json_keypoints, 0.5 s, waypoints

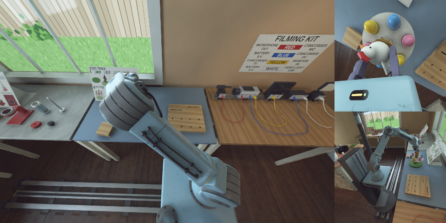R 526 446 253, 35 30 -89, 65 -76 0, 48. Base. Head 2 53. Camera 14 187 776, 61 2 -80, 4 -100 0
{"arm": {"points": [483.4, 409.7, 359.6, 503.7, 471.7, 253.2, 548.0, 419.7, 253.3]}, "base": [0.0, 0.0, 0.000], "head": [0.035, 0.920]}

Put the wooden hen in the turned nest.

{"arm": {"points": [483.5, 409.5, 355.6, 506.7, 467.9, 249.3, 544.8, 423.3, 249.3]}, "base": [0.0, 0.2, 0.000], "head": [0.034, 0.920]}
